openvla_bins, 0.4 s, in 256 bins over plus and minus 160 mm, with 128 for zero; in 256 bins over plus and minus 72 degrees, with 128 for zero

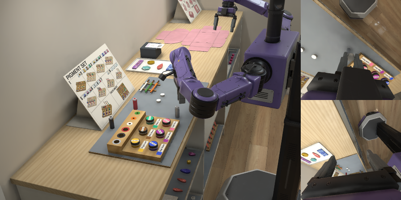R 429 -418 2002, -15 97 18, 84 22 -49, 94. L 143 -3 1567, 7 87 49, 13 48 -87, 22. Base. Camera 885, -6 -87 -49

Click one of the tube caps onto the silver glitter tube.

128 128 128 128 128 128 255 120 129 130 128 128 128 53 128 128 128
